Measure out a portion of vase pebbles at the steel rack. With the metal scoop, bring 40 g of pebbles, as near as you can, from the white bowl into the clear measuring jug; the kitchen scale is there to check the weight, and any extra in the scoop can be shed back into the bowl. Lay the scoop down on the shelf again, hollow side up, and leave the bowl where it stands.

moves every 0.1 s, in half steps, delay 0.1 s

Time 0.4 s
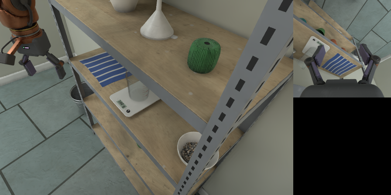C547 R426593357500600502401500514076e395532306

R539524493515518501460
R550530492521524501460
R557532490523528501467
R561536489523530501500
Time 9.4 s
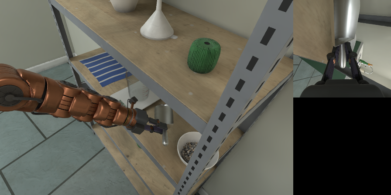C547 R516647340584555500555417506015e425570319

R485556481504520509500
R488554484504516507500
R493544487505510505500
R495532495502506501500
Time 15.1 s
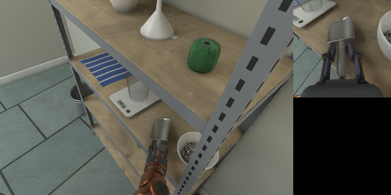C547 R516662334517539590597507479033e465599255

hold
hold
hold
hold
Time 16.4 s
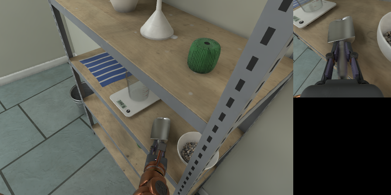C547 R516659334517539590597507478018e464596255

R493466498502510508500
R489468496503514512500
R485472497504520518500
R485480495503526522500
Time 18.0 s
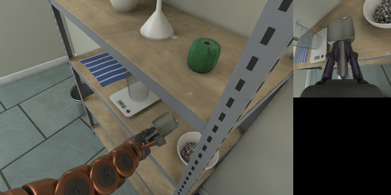C547 R509639335548548573541562433018e443573256

R518464498524522521500
R518464500522520522500
R518466500522520522500
R518464500524522521500
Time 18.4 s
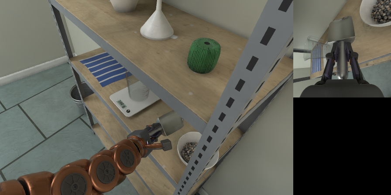C547 R513632335552545573520577439018e442569258

R518462500524522521500
R521460501522520522500
R523460501522520522500
R521460501523522519500
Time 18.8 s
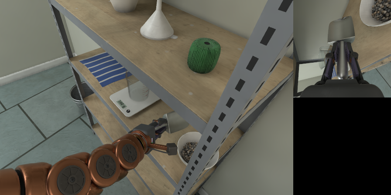C547 R517625335555542572500586449018e440565262

R520466497523522519500
R516474496524520521500
R511486493524520521500
R505494488524522521500
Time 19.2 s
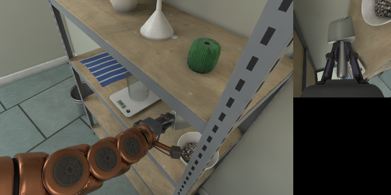C547 R521619334560539570480592466018e439563262

R503504487524522521500
R501510485521520520500
R501512487519516518500
R502510489516514515500e503532470
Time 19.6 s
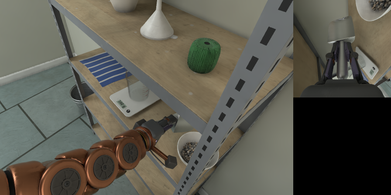C547 R521620331565537567462592486018e439568255

R500508492515514513500e501526477
R497512488518516516500e495502497
R501512485521518520500e494480518
R502516481522520522500
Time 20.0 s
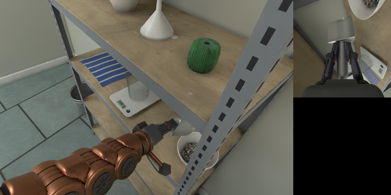C547 R521622329568536564451587502018e439569255

R502512483524520521500
R502512483521518520500
R505510485518516516500
R504506489513512511500
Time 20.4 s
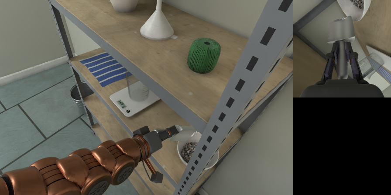C547 R522624326571537560441577523018e438568256

R502504493508508506500
R501500496505504503500
hold
hold
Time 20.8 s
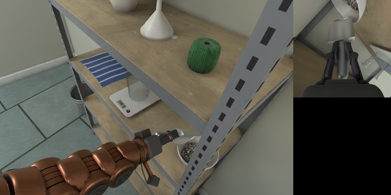C547 R522625324572537559439573530018e438568257

hold
R505500505501502506500
R512502507501504514500
R519504512501506522500
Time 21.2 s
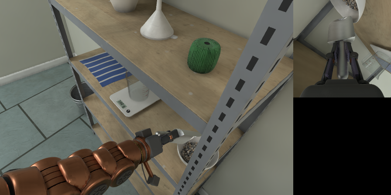C547 R524625325571541558434568532018e439569256

R522508513503508528500
R524508515503510528500
R522508513500510525500
R517508510494510518500
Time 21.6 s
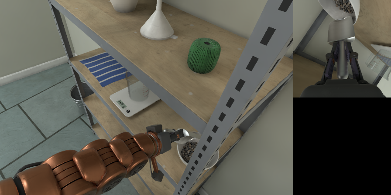C547 R529628327564554554424554536018e443574257

R516508506491510513500
R512510505489508507500
R511508502489508505500
R506508499488508503500
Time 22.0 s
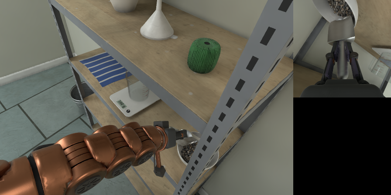C547 R531630328564560548423553537018e445570265

R507510496488508501500
R505510495485508499500
R505510495485506499500
R503510495485506497500
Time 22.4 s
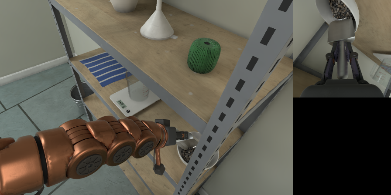C547 R532631328566564539425556536018e444566273

R505512495485506495500
R501512498482506494500
R501510498480504493500
R500510498475500492500
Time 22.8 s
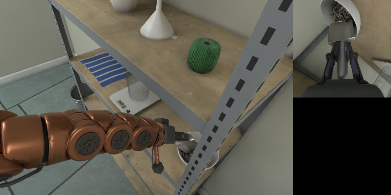C547 R532633327571564529429564531018e442562283

R501508498471498490500
R500508502467496489500
R499510504465494490500
R498510507465494490500
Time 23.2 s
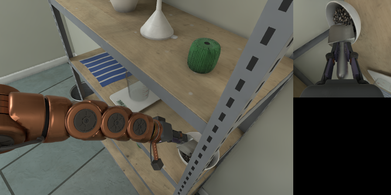C547 R532635327575564516434575510018e438562295

R498510507465494490500
R498512509465494490500
R498512507465494490500
R496512507463492492500
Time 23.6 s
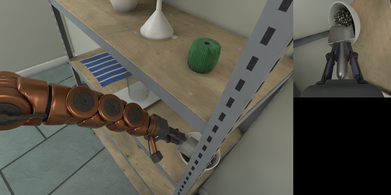C547 R531637328579561505439579490018e434565308

R496510509464492494500
R498510507464492496500
R498510507464490496500
R497510505465490500500
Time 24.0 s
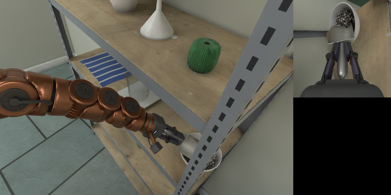C547 R530640330581558494445574462018e432570316

R499508504466492502500
R499508504466492504500
R498508507465492506500
R496510509465492508500
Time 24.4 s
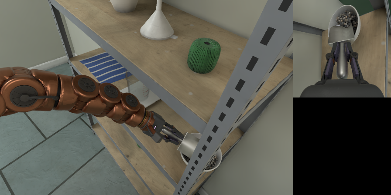C547 R530640332581557484446560441018e433571320

R496510509464490511500
R496508509465490510500
R496506509465490510500
R494506510465492508500
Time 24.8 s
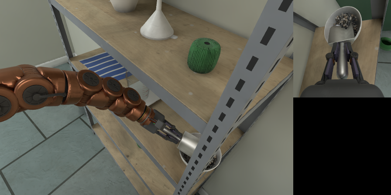C547 R529641333578557475448539424018e435573324

R495506512465494508500
R493506514463494507500
R495504515463494507500
R495502514465494506500
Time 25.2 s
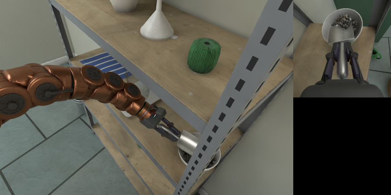C547 R528642336577553465449518416018e436578332

R493502512465494506500
R490504511466494502500
R490504511468494497500
R490502509473494490500
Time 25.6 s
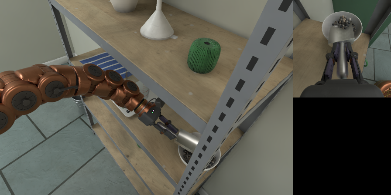C547 R527643338579542455453494412018e434584339

R488500509480492484500
R488500509487492480500
R491500504495492481500
R492494500510490481500
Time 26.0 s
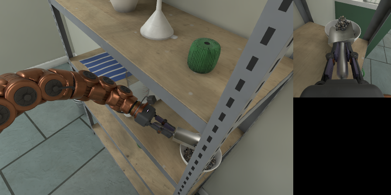C547 R525643340586528457457492410018e429590343

R495490495522488482500
R494488491529486483500
R496494493529488485500
R496494493524490488500e461514491
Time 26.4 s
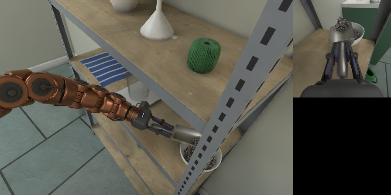C547 R523641339593524471467514407018e421589340

R499496494519492491500
hold
hold
hold
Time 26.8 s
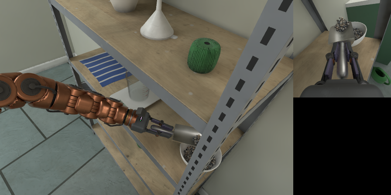C547 R523641338594523476471523407018e417591339

R500498500500500498500
hold
hold
R498500500500500498500
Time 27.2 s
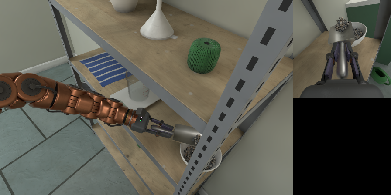C547 R523641338594522476471523407018e417591339

R499500502499500494500
R500502500496500491500
R500504500494500485500
R497506503493500481500
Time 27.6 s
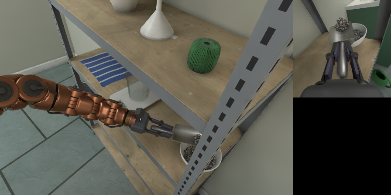C547 R523642338596514476473523407018e416596341

R496504507491500481500
R491500513492498483500
R486494520495496487500
R478484528498494490500
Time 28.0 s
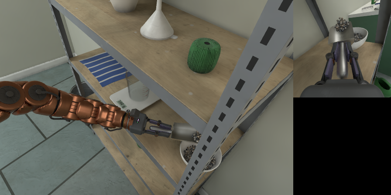C547 R521642341597504477476521405018e413604343

R472478536499494496500
R463474544500492498500
R462474548500492500500
R459472551500490500500
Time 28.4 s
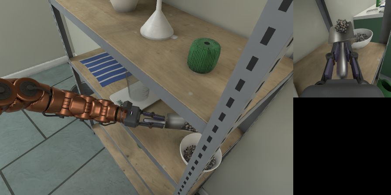C547 R513636351599503483483521404018e405601345

R455472552500490500500
R451472551500490500500
R448476549499490502500
R445476546499490504500
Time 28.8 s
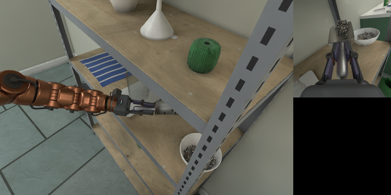C547 R504631360599504490489521403018e395596347

R442478543499492504500
R441478539500492502500
R439476539500490502500
R439474539500488502500
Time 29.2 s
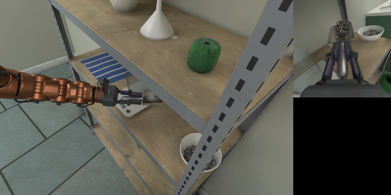C547 R491627369600507497496521402018e383591348

R439472539500488502500
R443474538500488502500
R446476540500486502500
R448478541500486502500
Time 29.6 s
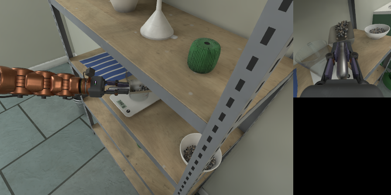C547 R479622377599509507505521402018e372586346

R448476541500486502500e456488486
R451478543500486500500
R453480542500484500500
R456492541500484502500
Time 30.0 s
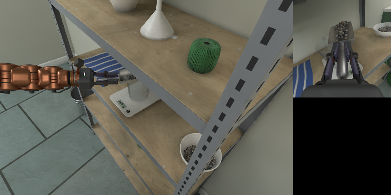C547 R467617387598510519517521404018e363584344

R460498538500484502500
R467506535500484502500
R475508526503486503500
R484508520506490507500
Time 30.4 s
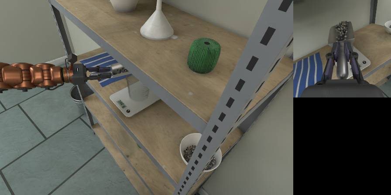C547 R461618394595513529526523406018e358585342

R493504514511492510500
R502498508515494513500
R509494504520496516500
R513494503523498517500
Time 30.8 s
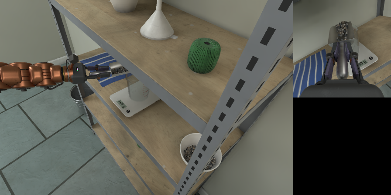C547 R461618396592518534527535410018e359583341

R513494501523498517500
R511494502523498517500
R511492502521498518500
R511492502521500520500
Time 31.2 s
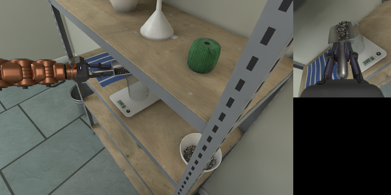C547 R464617396589524539522552417018e362579339

R507492502521500520500
R503490503523502519500
R503488503523502517500
R505486503521502518500
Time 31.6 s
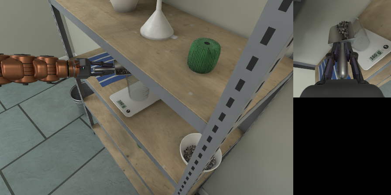C547 R465615397585531542512567427018e367573337

R505488503521502518500
R503488503521504520500
R503488505521504518500
R503490503523504517500
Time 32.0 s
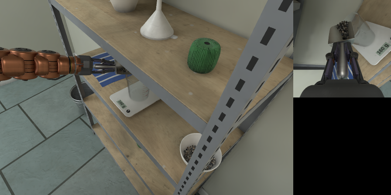C547 R466613398581536545499579439018e372566334

R503492503524504515500
R505490503524506515500
R504490501524506515500
R502492501521506511500
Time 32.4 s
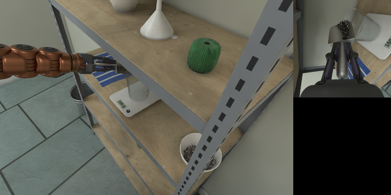C547 R467611398579537549487588454018e374564333

R502494501516506508500
hold
R502498500500500500500
R498500499490496494500
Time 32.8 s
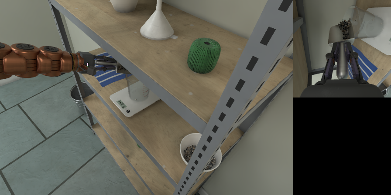C547 R467611398579538549484589457018e374564332

R498502499483494490500e496502501
R498504499481494488500
R498504499483496490500
R498502499488496493500
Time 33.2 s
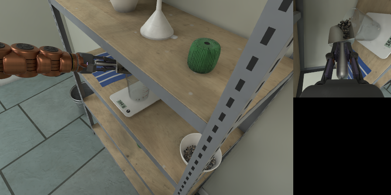C547 R467612398580538547491584447018e374564333

R498500499491496496500
R500500500495498497500
hold
R500500500
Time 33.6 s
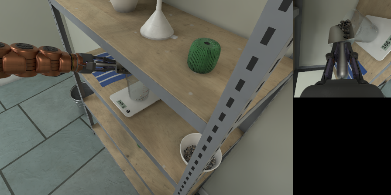C547 R466612398580538547494582443018e374563333

hold
hold
hold
hold
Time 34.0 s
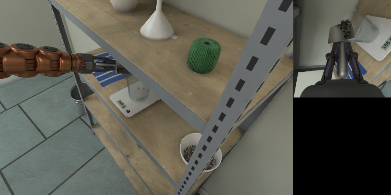C547 R466612398580538547494582443018e374563333

hold
hold
hold
hold
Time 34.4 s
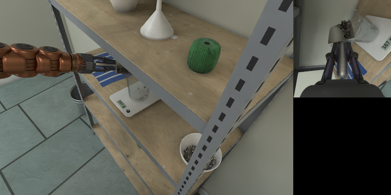C547 R466612398580538547494582443018e374563333

hold
hold
hold
hold
